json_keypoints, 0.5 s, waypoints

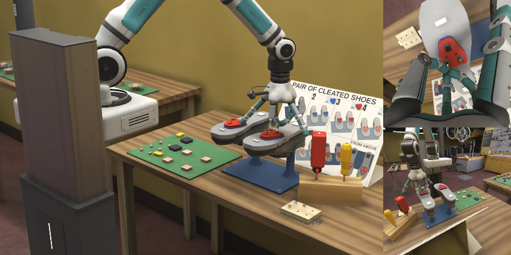R 523 -268 216, 0 0 -100, 98 22 0, 4, tips 0 -9 132, 108 -35 134, 7 8 132, -7 8 133, -104 -33 137. Base. Camera -800 -1197 809, 66 66 -35, 70 -71 -2
{"arm": {"points": [523.0, -267.3, 336.0, 511.3, -270.2, 216.0, 534.6, -265.1, 216.0], "thumb": [0.0, -9.1, 132.1], "index": [107.6, -34.5, 134.1], "middle": [6.7, 7.6, 132.2], "ring": [-6.7, 8.0, 132.7], "little": [-103.9, -33.4, 136.6]}, "base": [0.0, 0.0, 0.000]}

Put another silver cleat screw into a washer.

{"arm": {"points": [522.9, -270.0, 322.0, 512.2, -272.8, 202.0, 533.6, -268.1, 202.0], "thumb": [0.0, -8.7, 131.7], "index": [108.1, -34.9, 133.7], "middle": [5.4, 7.9, 132.2], "ring": [-5.0, 7.7, 131.4], "little": [-104.4, -34.2, 136.0]}, "base": [-0.2, -0.4, 0.000]}
